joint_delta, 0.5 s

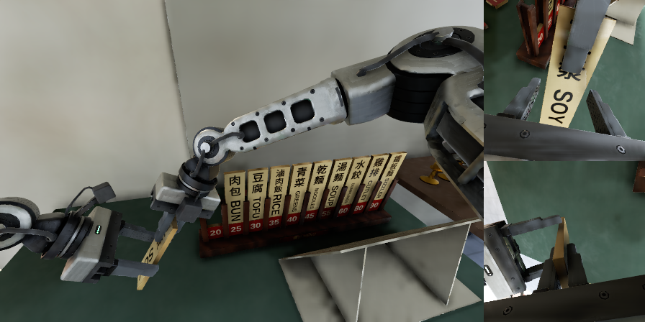R joints 115 16 -119 100 -44 37 47, 395 78 186, -9 55 -83, 15 -82 -56, 10. L joints 88 65 -99 122 -73 42 -34, 387 112 151, 12 -68 -72, -98 -17 0, 66. Torso joints 352. Base. Camera 128 -19 498, 84 -18 -51, -21 -98 0

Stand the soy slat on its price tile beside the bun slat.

R498531491515470520443490 L502522510502523517476500 B500500500
